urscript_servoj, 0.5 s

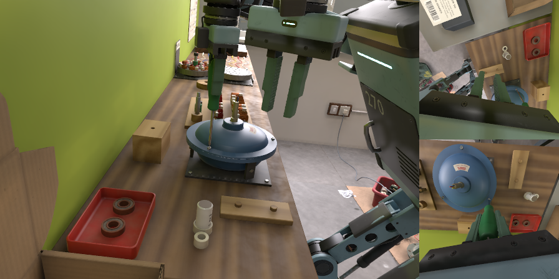R joints 131 2 -84 78 -80 99 -118, 493 53 216, 0 0 -100, -26 96 0, 27. L joints 155 60 -101 122 -65 97 122, 399 268 258, 1 -1 -100, 87 -50 1, 22. Torso joints 374. Base. Camera 484 689 387, 1 -91 -42, -99 -5 9
servoj([2.2841, 0.0392, -1.4678, 1.3569, -1.3930, 1.7204, -2.0679]) # right
rq_move(193) # right
servoj([2.7101, 1.0397, -1.7695, 2.1233, -1.1278, 1.6888, 2.1290]) # left
rq_move(205) # left
set_torso([0.374])
set_base([0.000, 0.000, 0.0000])

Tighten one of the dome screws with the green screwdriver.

servoj([2.2769, 0.0515, -1.5027, 1.3826, -1.3918, 1.6765, -1.6955]) # right
rq_move(255) # right
servoj([2.7020, 1.0407, -1.7760, 2.1259, -1.1345, 1.6815, 2.1279]) # left
set_torso([0.377])
